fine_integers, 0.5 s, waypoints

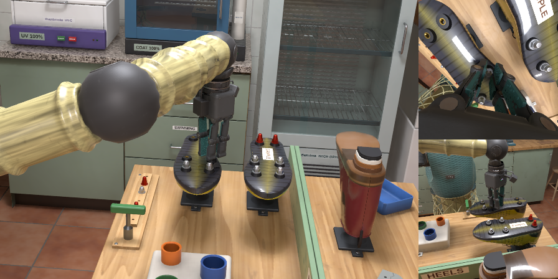R 679 208 180, 1 1 -100, 63 -78 0, 17. Camera 685 -1071 763, -1 92 -40, 100 3 5
67885,20784,18017,-29580,-10485,-127,1660

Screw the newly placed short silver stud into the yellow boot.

67867,20731,17940,-20450,-23814,-158,1662
